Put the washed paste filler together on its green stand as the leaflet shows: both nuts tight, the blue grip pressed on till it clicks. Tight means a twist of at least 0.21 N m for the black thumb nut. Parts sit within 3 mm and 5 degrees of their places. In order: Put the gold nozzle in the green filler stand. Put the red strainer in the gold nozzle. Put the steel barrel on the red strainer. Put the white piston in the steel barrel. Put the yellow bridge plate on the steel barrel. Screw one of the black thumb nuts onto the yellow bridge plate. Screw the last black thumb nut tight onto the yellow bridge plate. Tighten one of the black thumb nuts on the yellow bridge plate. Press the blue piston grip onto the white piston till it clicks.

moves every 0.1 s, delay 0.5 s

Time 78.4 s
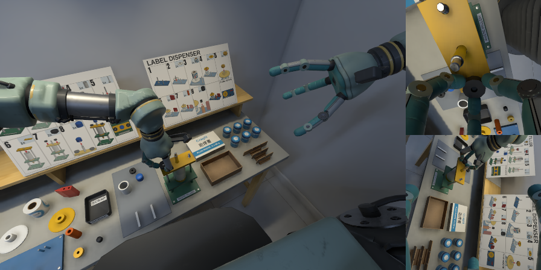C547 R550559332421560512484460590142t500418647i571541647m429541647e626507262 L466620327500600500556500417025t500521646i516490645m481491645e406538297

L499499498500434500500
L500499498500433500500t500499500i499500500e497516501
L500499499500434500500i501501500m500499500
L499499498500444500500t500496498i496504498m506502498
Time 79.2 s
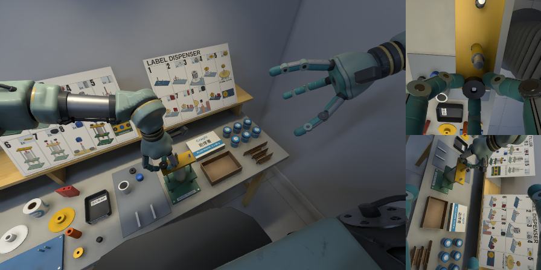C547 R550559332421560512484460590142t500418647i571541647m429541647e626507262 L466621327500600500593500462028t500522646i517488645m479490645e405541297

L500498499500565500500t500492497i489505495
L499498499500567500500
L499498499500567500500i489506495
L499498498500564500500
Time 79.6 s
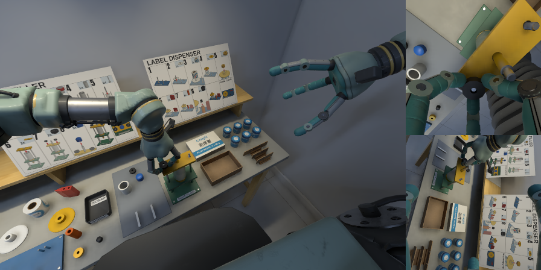C547 R550559332421560512484460590142t500418647i571541647m429541647e626507262 L466621327500600500599500511025t500520645i517491645m482489645e404545297

L499499498500555500500t500494498i492504497m508504497
L499499499500531500500t500498499i497501499m503501499
L499498499500502500500t500501500i500499500m499500500
L499499499500471500500
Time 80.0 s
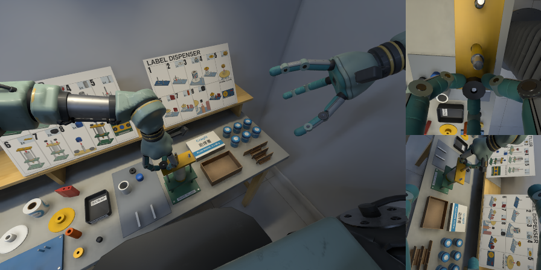C547 R550559332421560512484460590142t500418647i571541647m429541647e626507261 L466621327500600500583500444024t500520645i517490645m481490645e405541297

L499499499500450500500
L499499498500438500500
L499499498500434500500e497514501
L499499498500433500500t500498499i499501499
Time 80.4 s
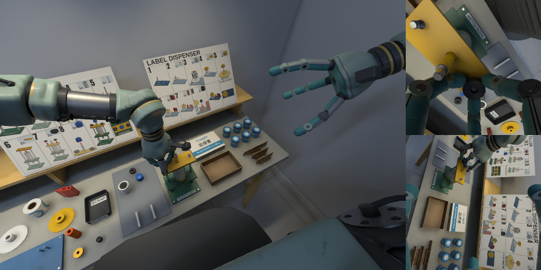C547 R550559332421560512484460590142t500418647i571541647m429541647e626507262 L466621327500600500532500405025t500521646i517490645m481490645e406537297

L500499498500434500500t500502501i502499501m502500501
L499499498500444500500t500500501i499500500m501499500
L499499499501461500500t500496499i494503498m506502498
L500499499501497500500t500491497i488507495m510506495
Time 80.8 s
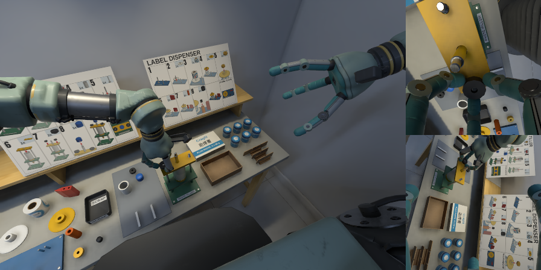C547 R550559332421560512484460590142t500418647i571541647m429541647e626507262 L466621327500600500571500429028t500523646i518489646m480490645e406539297

L500499499501532500500i490506495
L500498498500556500500t500495498i493504497m507504497
L500498498500565500500
L500498498500567500500i494505497m508503497
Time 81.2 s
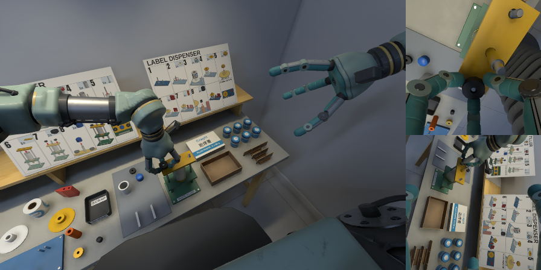C547 R550559332421560512484460590142t500418647i571541647m429541647e626507262 L466621327500600500600500498029t500523646i519489646m480489646e404544297

L499498498500567500500t500494497i492506496m509504496
L499498498500563500500t500493497i491507495m511505495
L499498498500555500500t500494497i492506496m509504496
L499498499500531500500t500498499i497502499m503501499
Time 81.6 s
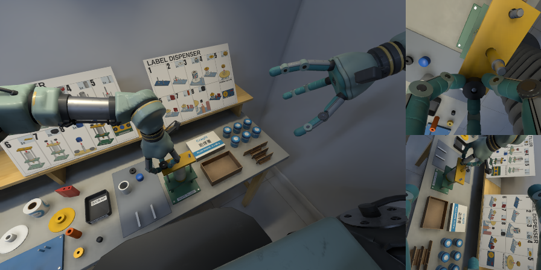C547 R550559332421560512484460590142t500418647i571541647m429541647e626507262 L466621327500600500598500480025t500521646i516490645m481490645e405542297

L499498499500502500500t500501500i501499500m499499500e500505501
L499498499500471500500t500501500e498509501
L499499498500450500500
L499499499500438500500
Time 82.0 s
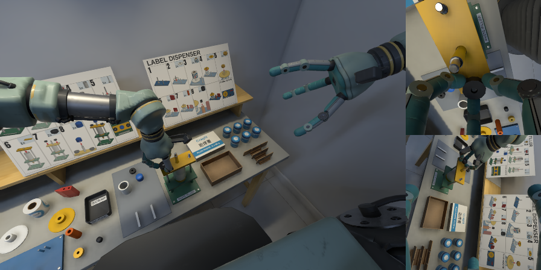C547 R550559331421560512484460590142t500418647i571541647m429541647e626507261 L466621326500600500555500417025t500521646i516490645m482490645e406538297

L499499498500434500500m500501500
L500499499500433500500
L500499498500436500500
L500499498500455500500
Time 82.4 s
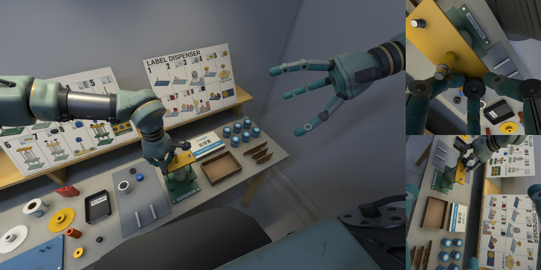C547 R550559332421560512484460590142t500418647i571541647m429541647e626507262 L466621327500600500542500409028t500523646i518489646m481489645e406538297

L499498498501476500500
hold
hold
L500499499
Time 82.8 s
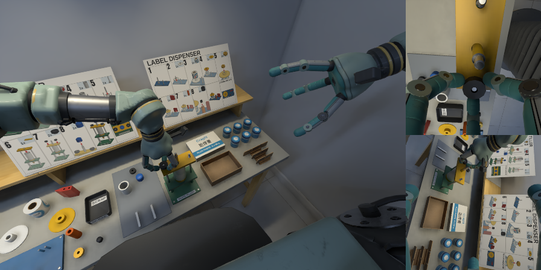C547 R550559332421560512484460590142t500418647i571541647m429541647e626507262 L466621327500600500593500462028t500523646i518489646m480489646e405542297

L500499499500499500500t500498501i502499501m502501501
L500499499500490500500t500497501m499499501
L499499498500485500500t500497501
L499499499500504500500t500499499i497502499m503502499
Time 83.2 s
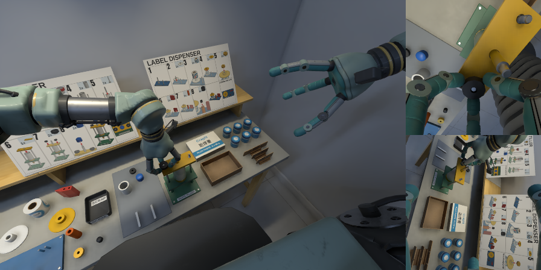C547 R550559332421560512484460590142t500418647i571541647m429541647e626507262 L466621327500600500600500502029t500523646i518489646m480489646e404544297

L499499499500533500500t500496498i492505497m508504497
L499499499500556500500i493504497m507504497
L499499498500565500500i495503498
L499498498500567500500t500495498i495504498m508503497
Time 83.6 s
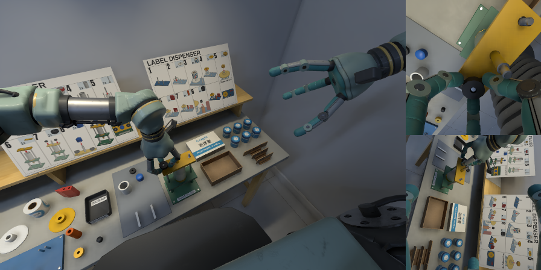C547 R550559332421560512484460590142t500418647i571541647m429541647e626507262 L466621327500600500600500508029t500521647i520488646m480488647e404544297

L499498498500567500500t500494497i493504497m509504496
L499498499500563500500t500493497i492505496m510504496
L499498499501555500500t500494498i493504497m508504497
L499498499501531500500t500498499i498501499m502501499
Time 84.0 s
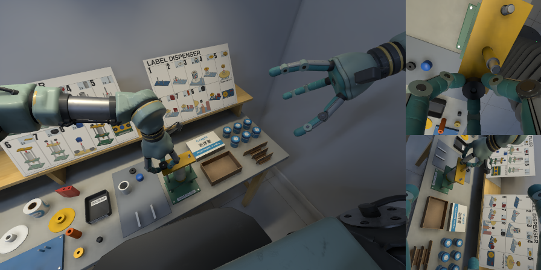C547 R550559332421560512484460590142t500418647i571541647m429541647e626507262 L466621327500600500596500471026t500521646i517490646m480490646e405543297

L499498499500503500500t500501500i501499500m499499500
L499499499500471500500t500502500i502499500m498499500
L499499499500450500500
L499499499500437500500i501499500e495514500
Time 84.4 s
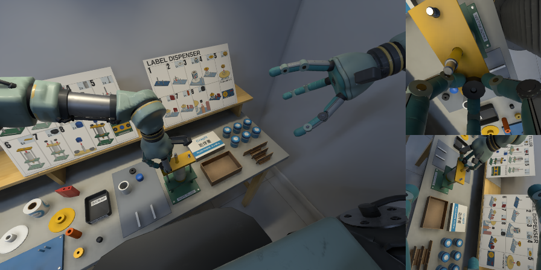C547 R550559332421560512484460590142t500418647i571541647m429541647e626507262 L466621326500600500548500412025t500520646i517490646m481490646e406538297

L500498498500434499500m501500500
L499499498500433499500m501500500
L499499498500435500500t500496500i498501501m503501501
L499499498500444500500t500495500i497502500m504502500
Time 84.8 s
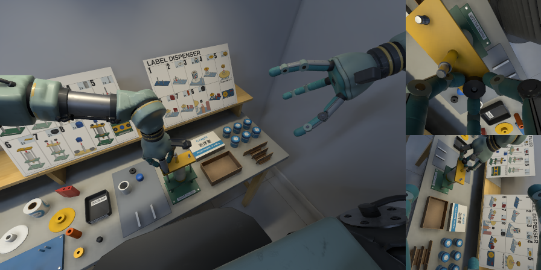C547 R550559332421560512484460590142t500418647i571541647m429541647e626507262 L466621327500600500548500412029t500523647i519490646m480489646e407538297

L500499499500461500500m499499500
L500499499500497500500t500497498i496502498m504502498
L500499499500532500500t500493496i491504495m509506495
L499499499500556500500i492504496
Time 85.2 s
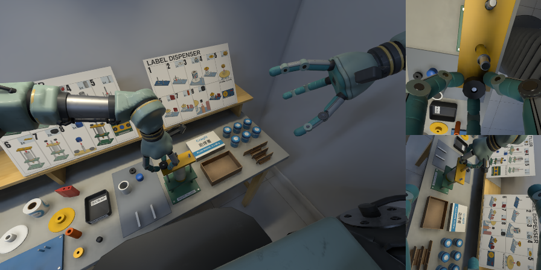C547 R550559332421560512484460590142t500418647i571541647m429541647e626507262 L466621327501600500596500472030t500523646i519489646m480489646e405542297

L499498498501565500500
L499498498501567500500i494505497m510505496
L499498498501566500500t500493497i493506496m512505495
L499498499500563500500t500491496i491507495m513505494
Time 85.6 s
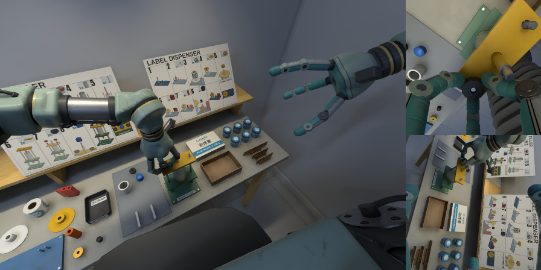C547 R550559332421560512484460590142t500418647i571541647m429541647e626507262 L466621327500600500600500506026t500521647i518490646m481489646e404544297

L499498499500555500500t500493497i492505496m510504496
L499498499500531500500t500498499i497501499m503502499
L499498499500503500500t500501500i500499500m499500500
L499498499500471500500t500502500i501498500m498499500
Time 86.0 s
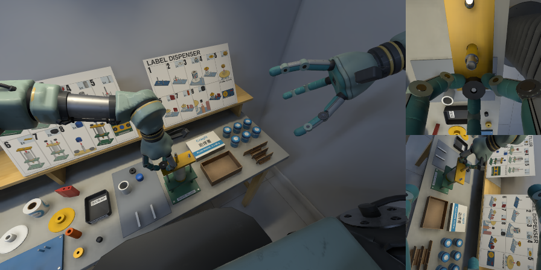C547 R550559332421560512484460590142t500418647i571541647m429541647e626507262 L466621326500600500577500436025t500520646i517490646m481490646e405540297

L499498499500450500500i501499500
L499499498500438500500e497513501
L500499498500434500500
L500499498500433500500
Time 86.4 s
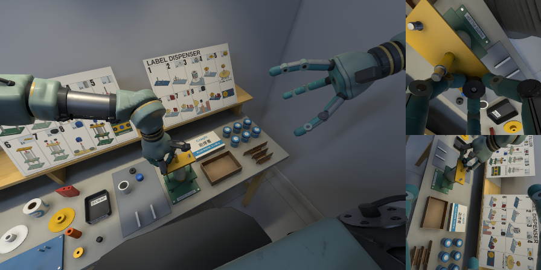C547 R550559332421560512484460590142t500418647i571541647m429541647e626507262 L466621327500600500531500405025t500521646i517490646m481490646e406537297

L500499499500434500500t500497501i498502501m503501501
L499499498500444500500t500496501m499499501
L499499499500461500500t500496500
L499499498500497500500t500497498i496502497m505503497
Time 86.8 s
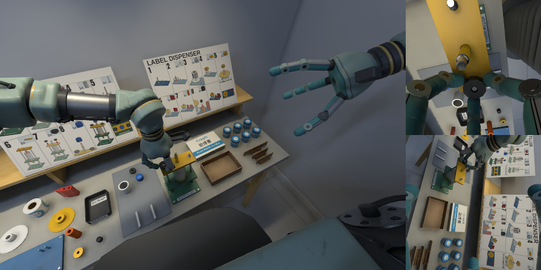C547 R550559332421560512484460590142t500418647i571541647m429541647e626507262 L466621327500600500577500437029t500523646i518489646m480489646e406539297

L499499498501532500500t500494496i491503495m510506495
L499499498501556500500t500497498i494501497m507504497
L499498498500565500500t500496498i494502498
L499498498500567500500t500494498i493504497m508503497
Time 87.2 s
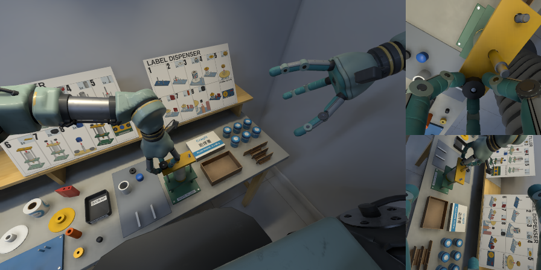C547 R550559332421560512484460590142t500418647i571541647m429541647e626507262 L466621327500600500600500505028t500521647i518490647m480488647e405543297

L499498499500567500500t500493497i492505496m510503497
L499498499501563500500t500492497i491507495m511503496
L499498499500555500500t500494497i492505496m508503497
L499498499500531500500t500498499i497502499m502501499
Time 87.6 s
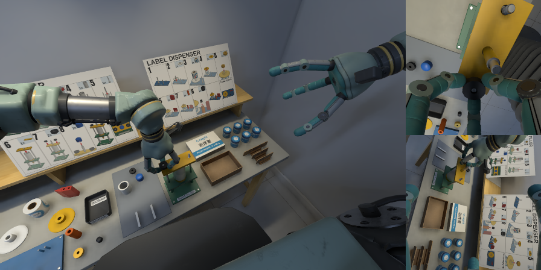C547 R550559332421560512484460590142t500418647i571541647m429541647e626507262 L466621327500600500596500471026t500521646i517490646m480490646e405542297

L499498499500502500500t500501500i501499500m499500500
L499498499500471500500t500502500i502499500m498499500e499508501
L499499499500450500500
L499499498500438500500i500499500
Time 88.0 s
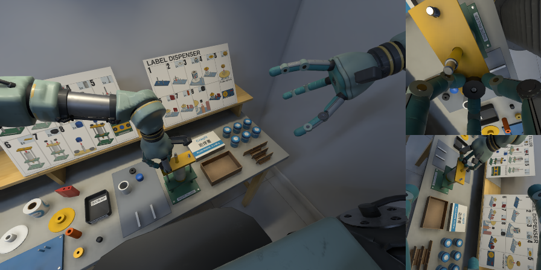C547 R550559332421560512484460590142t500418647i571541647m429541647e626507262 L466621327500600500548500412025t500521646i517490646m481490646e406538297

L500499498500434500500
L500499498500433500500
L500499499500436500500m501500500
L499499499500455500500i501500500
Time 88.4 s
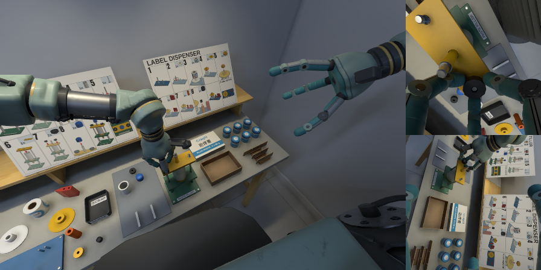C547 R550559332421560512484460590142t500418647i571541647m429541647e626507262 L466621327500600500549500413029t500523646i519489646m480490646e406537297

L499499498501476500500
hold
hold
hold
